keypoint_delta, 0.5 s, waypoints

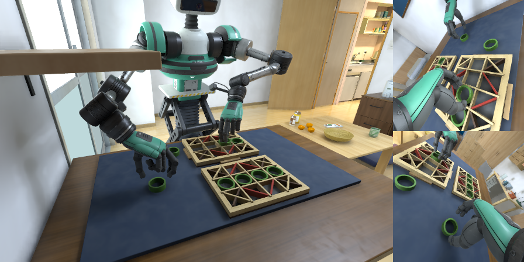R -115 321 449, 2 100 0, 99 -2 10, 59, tips 15 10 124, 24 83 125, 7 84 125, -10 40 66, -22 39 60. L 111 321 684, -2 100 -1, 37 1 93, 38, tips 15 -20 124, 24 -74 126, 6 -73 125, -10 -40 65, -22 -39 59. Base. Camera 384, 0 40 92, 100 1 0

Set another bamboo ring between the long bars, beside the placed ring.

R500500500495500500504500500t500500500m500500500r500500500l501500500 L498499501500501493505501505t500498500i500503500m500503500r500500501l500500500 B500500500
